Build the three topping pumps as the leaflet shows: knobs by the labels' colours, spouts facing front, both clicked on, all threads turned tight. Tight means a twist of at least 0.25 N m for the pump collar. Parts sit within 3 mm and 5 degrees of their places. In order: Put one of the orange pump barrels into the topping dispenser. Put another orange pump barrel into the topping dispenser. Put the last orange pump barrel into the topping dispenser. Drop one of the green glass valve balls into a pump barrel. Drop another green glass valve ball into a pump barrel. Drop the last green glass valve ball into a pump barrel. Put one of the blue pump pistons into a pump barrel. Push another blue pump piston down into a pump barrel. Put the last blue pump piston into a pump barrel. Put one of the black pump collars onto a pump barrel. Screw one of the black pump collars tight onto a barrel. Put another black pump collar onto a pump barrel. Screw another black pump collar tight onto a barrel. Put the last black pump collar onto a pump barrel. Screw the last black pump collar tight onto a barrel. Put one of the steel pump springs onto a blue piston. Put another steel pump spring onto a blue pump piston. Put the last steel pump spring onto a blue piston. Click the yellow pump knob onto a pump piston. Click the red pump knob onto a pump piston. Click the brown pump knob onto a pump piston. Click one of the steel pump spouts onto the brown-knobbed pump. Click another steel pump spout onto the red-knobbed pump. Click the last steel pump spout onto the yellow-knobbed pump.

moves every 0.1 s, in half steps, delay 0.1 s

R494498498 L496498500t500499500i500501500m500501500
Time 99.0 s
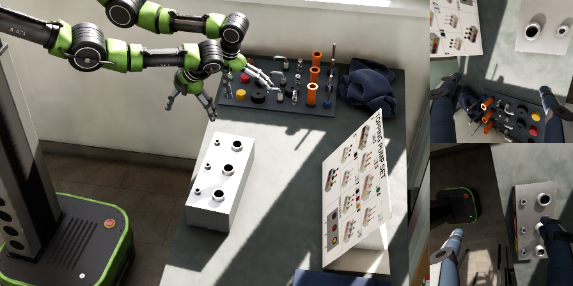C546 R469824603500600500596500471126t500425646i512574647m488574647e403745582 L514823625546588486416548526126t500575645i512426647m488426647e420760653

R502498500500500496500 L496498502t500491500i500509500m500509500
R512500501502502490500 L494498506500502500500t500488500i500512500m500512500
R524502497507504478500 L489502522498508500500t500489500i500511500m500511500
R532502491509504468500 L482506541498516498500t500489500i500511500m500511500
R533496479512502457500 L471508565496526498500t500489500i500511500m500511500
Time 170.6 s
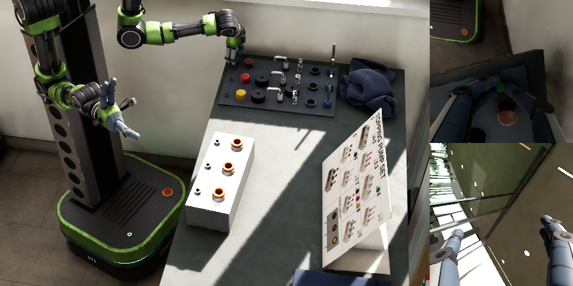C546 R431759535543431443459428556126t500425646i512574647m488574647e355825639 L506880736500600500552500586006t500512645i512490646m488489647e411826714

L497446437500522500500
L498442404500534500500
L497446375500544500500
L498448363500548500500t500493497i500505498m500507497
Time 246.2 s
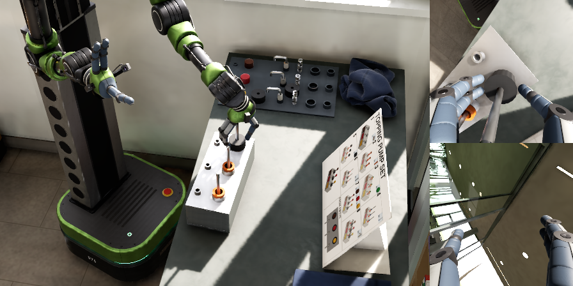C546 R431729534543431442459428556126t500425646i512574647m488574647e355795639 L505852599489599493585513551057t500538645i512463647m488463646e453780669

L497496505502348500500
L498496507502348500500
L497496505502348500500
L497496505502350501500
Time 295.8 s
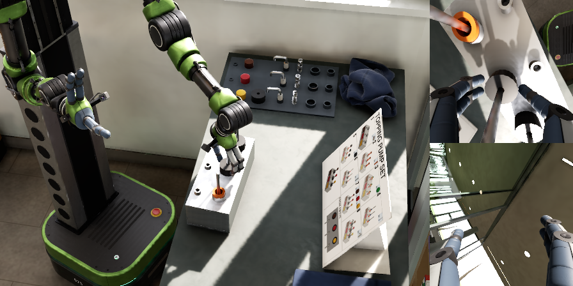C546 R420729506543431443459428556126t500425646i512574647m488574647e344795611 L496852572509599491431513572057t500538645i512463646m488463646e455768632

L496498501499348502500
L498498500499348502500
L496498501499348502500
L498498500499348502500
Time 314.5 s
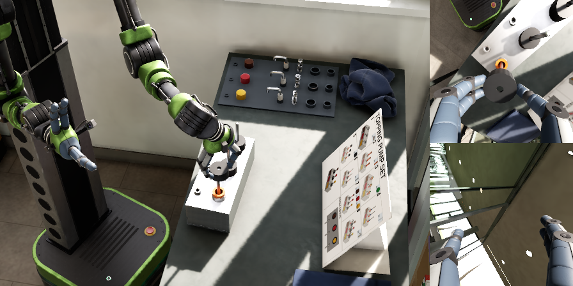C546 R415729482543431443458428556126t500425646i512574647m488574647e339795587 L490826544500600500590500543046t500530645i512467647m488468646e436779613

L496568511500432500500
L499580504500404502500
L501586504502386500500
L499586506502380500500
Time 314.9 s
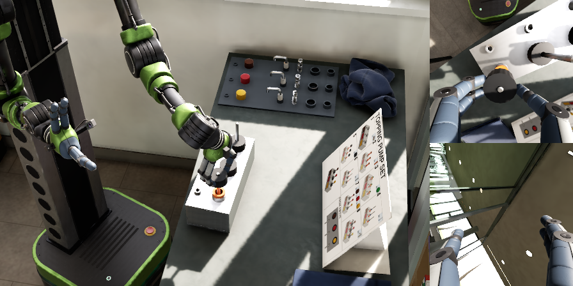C546 R415729482543431443459428556126t500425646i512574647m488574647e339795586 L490837546499600499569501573046t500531645i512467647m488468646e437777612

L500572508502394500500
L500558508502412500500
L498542507500434500500
L498524507500458500500
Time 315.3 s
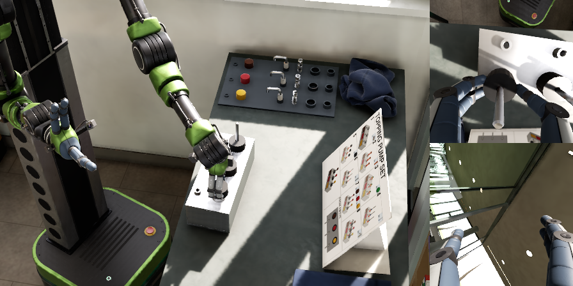C546 R415729482543431442459428556126t500425646i512574647m488574647e339795587 L490849546500600500519500598046t500531645i512467647m488468646e446765601

L497510507500478500500
hold
hold
L499502504
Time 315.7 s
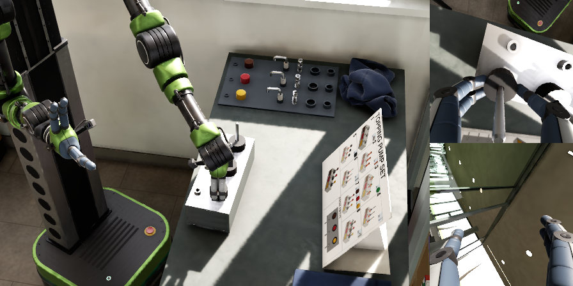C546 R415729482543431443458428556126t500425646i512574647m488574647e339795587 L490851547500600500505500600045t500531645i512468646m488469646e450756595

hold
hold
hold
hold
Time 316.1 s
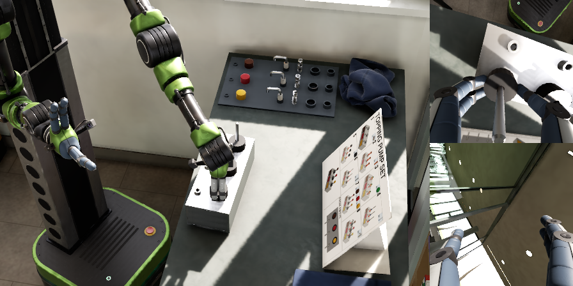C546 R415729482543431443458428556126t500425646i512574647m488574647e339795586 L490851547500600500505500600045t500532645i512468646m488469646e451755595

L499502504500536500500
L501502504500574500500
L500502502500614498500
L500502502500638498500t500482496m500511498
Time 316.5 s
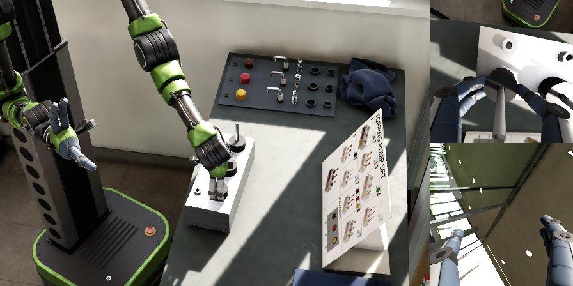C546 R415729482543431443458428556126t500425646i512574647m488574647e339795586 L490851546499600499526501597045t500532645i512469646m488470646e448761598

L500502502501652498500
L499502502501658498500
L499502502501660496500
L499502502501660496500
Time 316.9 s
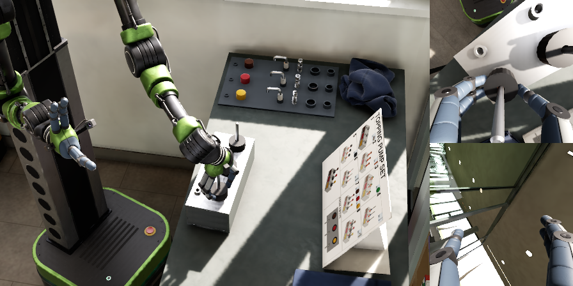C546 R415729482543431443458428556126t500425646i512574647m488574647e339795586 L490851546498600499587502548045t500532645i512469646m488470646e438777611

L499502502499660496500
L499502502499658494500
L499502502497648495500
L499500502497630495500
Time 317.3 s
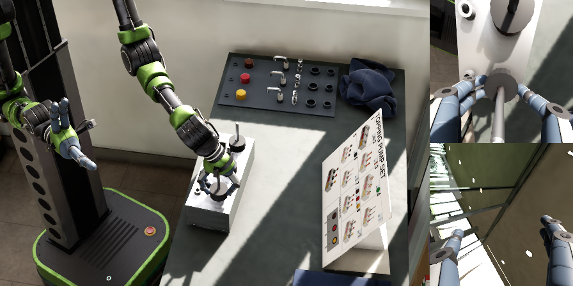C546 R415729482543431443458428556126t500425646i512574647m488574647e339795586 L489851546497600501594503465045t500532645i512469646m488470646e432786625

L500500502497590495500
L500500502497552495500
hold
hold
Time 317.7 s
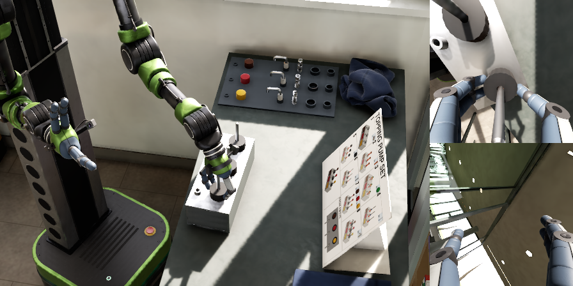C546 R415729482543431443458428556126t500425646i512574647m488574647e339795586 L489851546499600500567501426045t500531645i512468646m488469646e431789631

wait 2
Lt500487497i500511498m500510498
L501498504t500496500i500504500m500504500
Lt500501500i500499500m500499500
L501498504500496498500t500502500i500498500m500498500
L501498504502468501500t500503500i500497500m500497500
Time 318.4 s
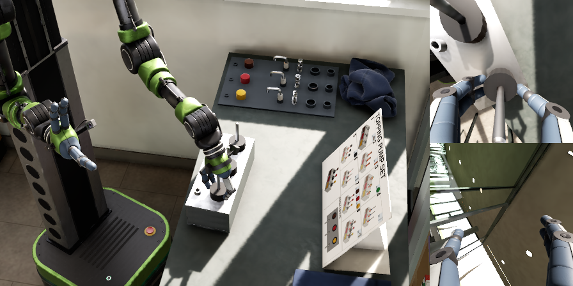C546 R415729482543431443458428556126t500425646i512574647m488574647e339795586 L489851546499600500566501425049t500533645i512466647m488467646e431789631

L501496506505432505500t500504500i500497500m500497500
L501496506507396511500
L503496505507370513500
L505496503505356513500t500502500m500499500
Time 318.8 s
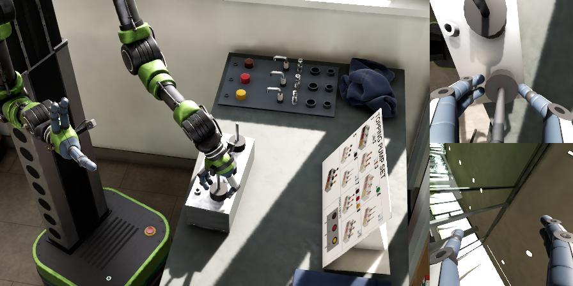C546 R415729482543431443459428556126t500425646i512574647m488574647e339795586 L489851547493600502592507462055t500537645i512463646m488464646e433787626

L505496503503350512500
L503496503499348506500
L501496504500348502500m500499500
L499496506500348500500
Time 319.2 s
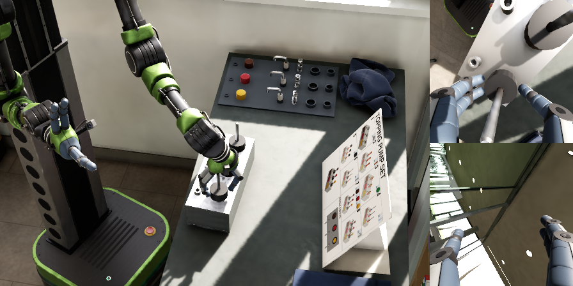C546 R415729482543431442459428556126t500425646i512574647m488574647e339795586 L490851547488599496594513533057t500538645i512463646m488464646e436782619

L497496505502348500500
L497496507502348500500
L497496505502348500500
L497498505502348500500
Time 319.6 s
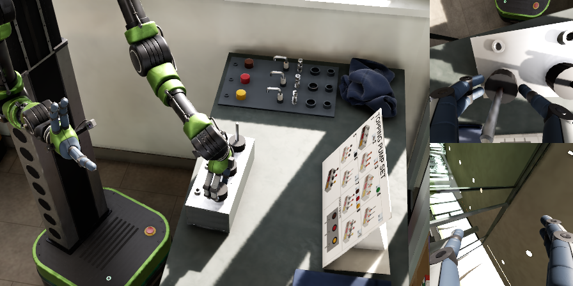C546 R415729482543431443458428556126t500425646i512574647m488574647e339795587 L489851547495599488538513591057t500538645i512463646m488463646e442775611

L497498505502348500500
L497498505502348501500
L495496505500348502500
L497496503500348502500
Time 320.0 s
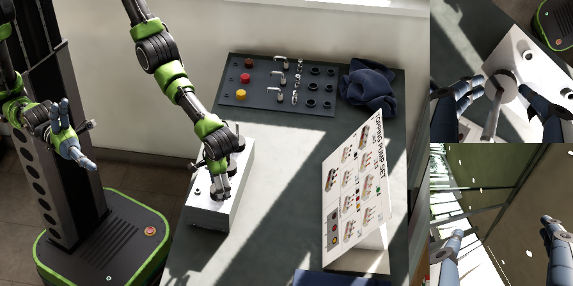C546 R415729482543431443459428556126t500425646i512574647m488574647e339795587 L489851546506599488458513590057t500538645i512463646m488463646e447769607

L497498503500348502500
L496498501500348502500
L496498501500348502500
L496498501499348502500
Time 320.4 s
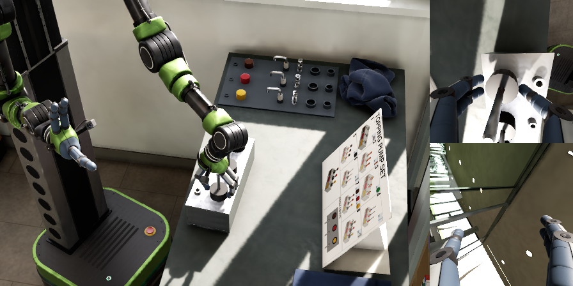C546 R415729482543431443458428556126t500425646i512574647m488574647e339795587 L489851546513599498403513519057t500538645i512463646m488463646e449772612

L498498500499348502500
L498498500499348502500
L498498499499348502500
L498498500499348502500
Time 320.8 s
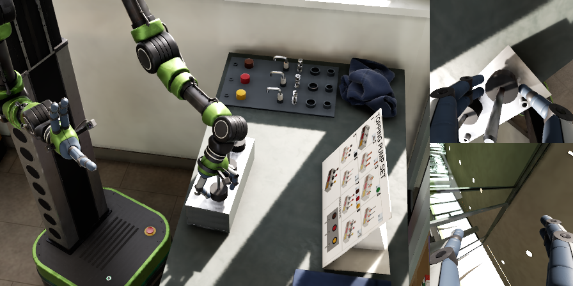C546 R415729482543431443458428556126t500425646i512574647m488574647e339795587 L489851546511599507415513449057t500538645i512463646m488463646e446778618

L500498500498350500500
L500498500498350500500
L500498500498352499500
L500498500498360499500
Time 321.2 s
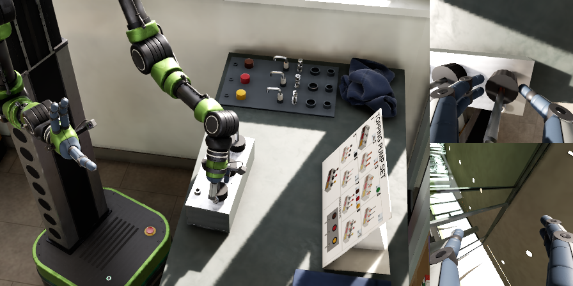C546 R415729482543431443458428556126t500425646i512574647m488574647e339795586 L489851546502599513480514403057t500538645i512463646m488463646e441783624

L500498500496378499500
L500498498496416499500
hold
hold
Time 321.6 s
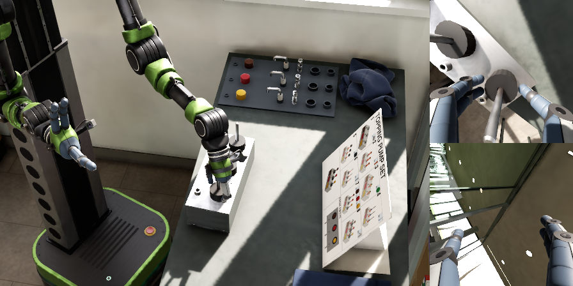C546 R415729482543431443458428556126t500425646i512574647m488574647e339795586 L490851546495599511541512409057t500538645i512463646m488463646e436786627

L499498502500494500500
hold
hold
L499500502t500496500i500504500m500504500
L497502503t500495500i500505500
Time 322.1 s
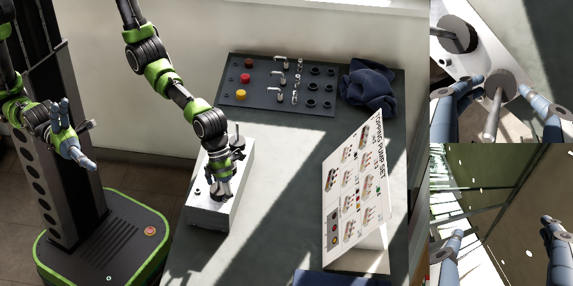C546 R415729482543431443458428556126t500425646i512574647m488574647e339795586 L489851546494599511545512411057t500538645i512463646m488463646e436786627

Li500505500m500505500
L499502502500506500500t500495500i500505500m500504500
L499500502500534500500t500500501i500500501m500504500
L497500503500568500500t500498500i500502500m500501500
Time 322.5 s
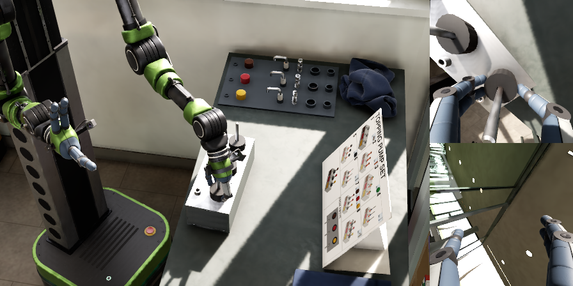C546 R415729482543431443458428556126t500425646i512574647m488574647e339795586 L489851546495599511543512411049t500533645i512467647m488468646e436786627

L496500501500604500500t500491498i500508498m500506499
L496500501500630500500t500483495i500513497m500510498
L494500501500644500500t500481495i500513497m500511498
L495498503498650500500m500511498
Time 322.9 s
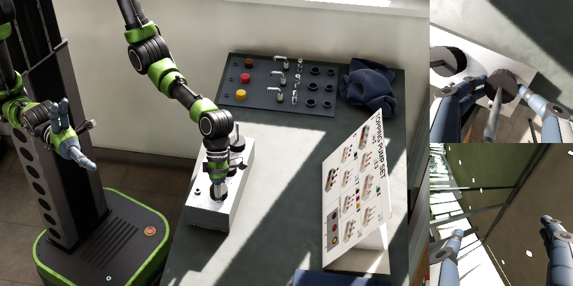C546 R415729482543431443459428556126t500425646i512574647m488574647e339795586 L489852546502599513490513401046t500532645i512468646m488469646e438785626

L495498503499652502500t500483496
L495498505499652502500
L495498505499652502500
L497498505499652502500
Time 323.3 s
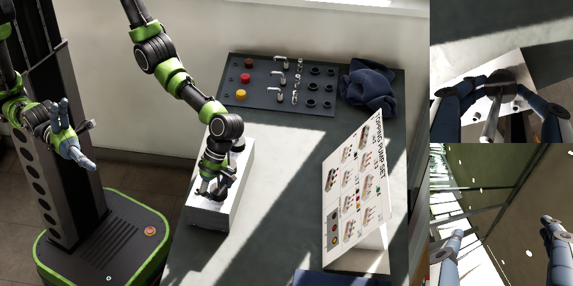C546 R415729482543431443458428556126t500425646i512574647m488574647e339795586 L489852546511599508421514441046t500532645i512468646m488469646e444780621

L497498505500652502500
L498498507500652502500
L499498506500652502500
L499498506502652501500
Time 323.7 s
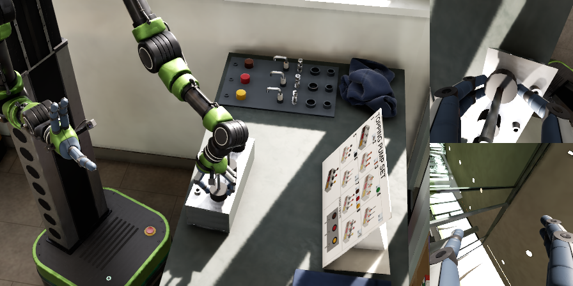C546 R415729482543431443458428556126t500425646i512574647m488574647e339795587 L489852546513599497403513519046t500532645i512468646m488469646e448774613

L499498506502652501500
L499498506502652501500
L501498506502652501500
L501498504502652500500
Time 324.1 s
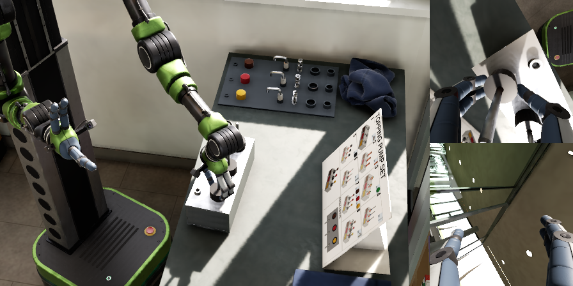C546 R415729482543431443458428556126t500425646i512574647m488574647e339795587 L489852547507599489449513585046t500532645i512468646m488469646e449769607

L501498504502652500500
L501498504502654500500
L502498501502654500500
L502498501502654500500
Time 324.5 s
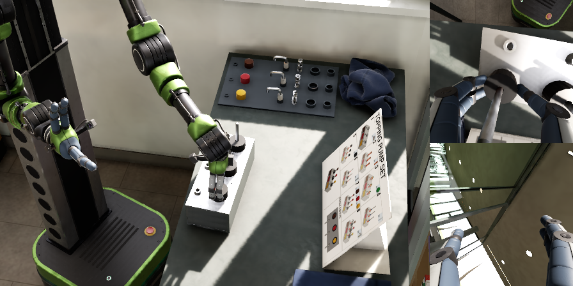C546 R415729482543431443458428556126t500425646i512574647m488574647e339795587 L489852547496599488529513595046t500532645i512468646m488469646e444772608

L500498502501652498500
L500498500500652498500
L500498500500652498500
L500498500500652498500
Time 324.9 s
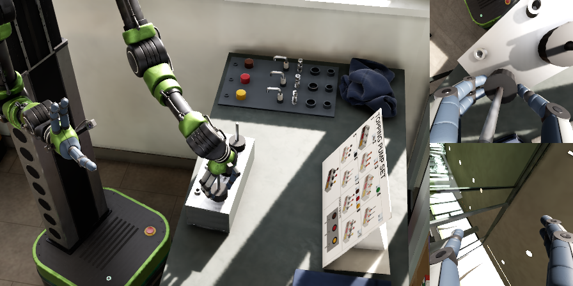C546 R415729482543431443459428556126t500425646i512574647m488574647e339795586 L490852546487599496594513533046t500532645i512468646m488469646e437781617

L498498500500652498500
L498498499498650499500
L498498499498640499500
L498498500498622499500
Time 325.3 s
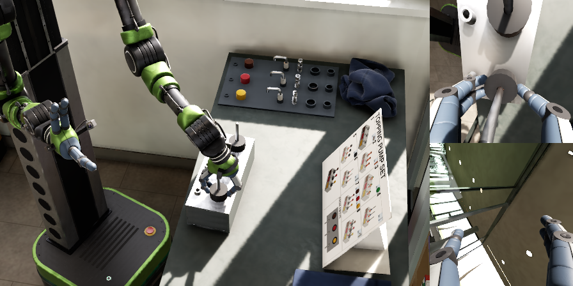C546 R415729482543431443459428556126t500425646i512574647m488574647e339795587 L489852546488599506592513462046t500532645i512469646m488469646e435784622

L498498500498584499500
hold
hold
hold
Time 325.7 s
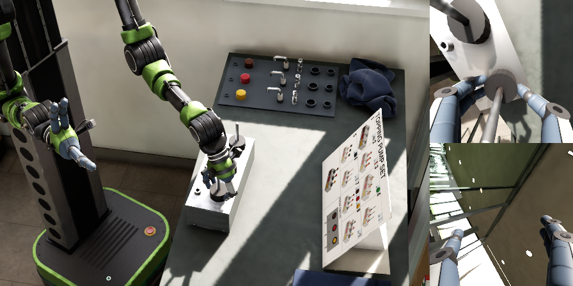C546 R415729482543431443458428556126t500425646i512574647m488574647e339795587 L489852546492599510566512426046t500532645i512468646m488469646e435786626

L500498502498502500500
hold
hold
L499496502t500487497i500510498m500509498
L499494502t500496499i500503499m500503499
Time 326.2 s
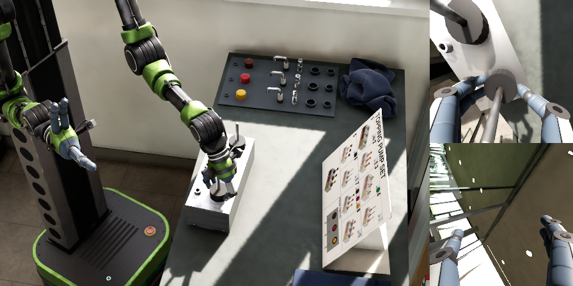C546 R415729482543431443458428556126t500425646i512574647m488574647e339795586 L489852546492599509565512425046t500532645i512468646m488469646e435786626

Lt500501500i500499500m500499500
L499494502500494500500t500502500i500498500m500498500
L499496502500466500500t500503500i500497500m500497500
L499498504500432500500t500503500i500497500m500497500
L499500504500396500500t500503500m500497500
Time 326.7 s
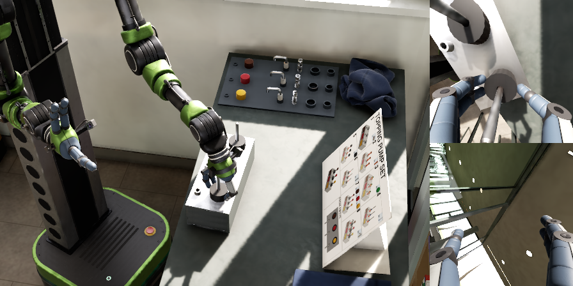C546 R415729482543431443458428556126t500425646i512574647m488574647e339795586 L489851546492599509568512428051t500535645i512466647m488467646e435786626

L501500504500372500500i500498500
L501498504500356498500
L501498504500350498500
L501498504500348498500
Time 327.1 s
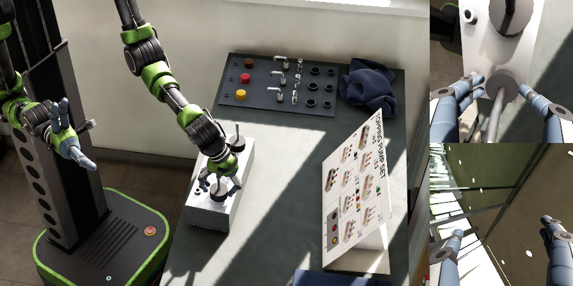C546 R415729482543431443459428556126t500425646i512574647m488574647e339795586 L489852547486599501599514492056t500537645i512463646m488464646e436783620

L501498504501348498500
L501496504501348498500t500501500
L499496504501348498500
L497496507502348500500t500501501m500499501
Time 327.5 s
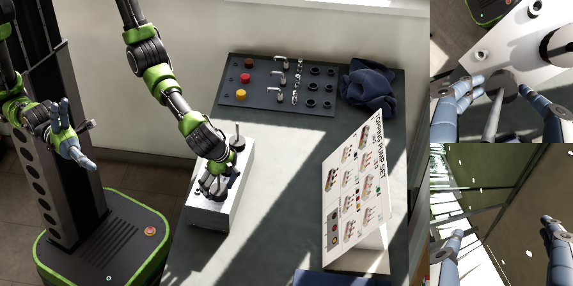C546 R415729482543431443458428556126t500425646i512574647m488574647e339795586 L489852546489599492579513560057t500537645i512463646m488464646e439779614

L497496507502348500500
L497496505502348500500
L497496505502348501500
L497498505502348501500
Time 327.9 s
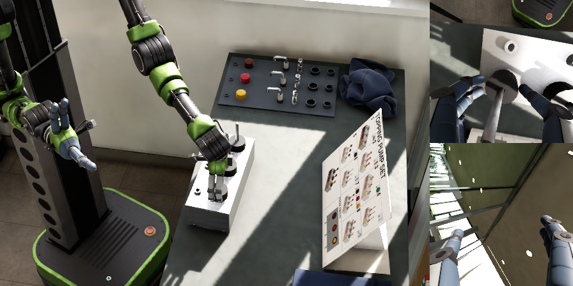C546 R415729482543431443459428556126t500425646i512574647m488574647e339795587 L489852546499599487508513599058t500539646i512463646m488463647e444772608

L495498505502350501500
L497498503500350502500
L497498503500348502500
L496498501500348502500
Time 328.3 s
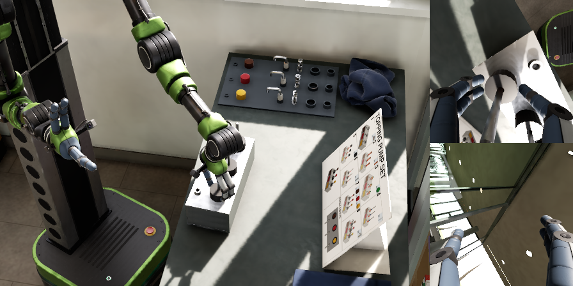C546 R415729482543431443459428556126t500425646i512574647m488574647e339795587 L489852546509599491433513573058t500539646i512463646m488463647e449769607

L496496501500348502500
L496496501500348502500
L496498501499348502500
L498498500499348502500
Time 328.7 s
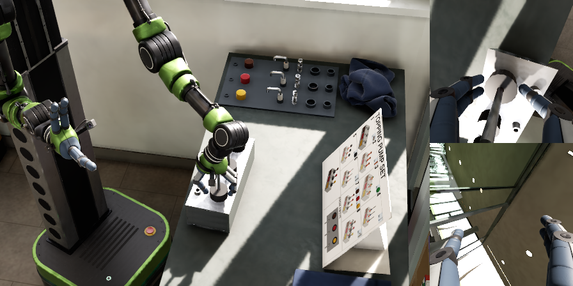C546 R415729482543431443458428556126t500425646i512574647m488574647e339795587 L489852546513599500401513499058t500539646i512463646m488463647e448774613

L498498500498348500500
L500498500498348500500
L500498500498348500500
L500498500498348500500
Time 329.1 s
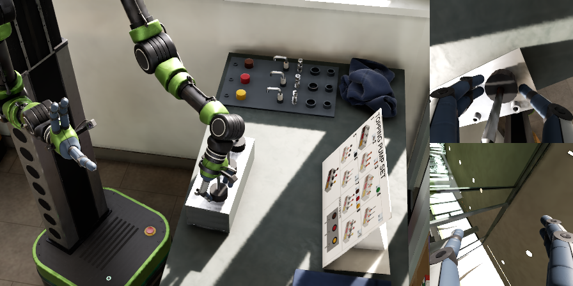C546 R415729482543431443458428556126t500425646i512574647m488574647e339795587 L489852546509599510434513426058t500539646i512463646m488463647e443781621

L500498500498350500500
L500498498496362499500
L500498498496378499500
L500498498496416499500
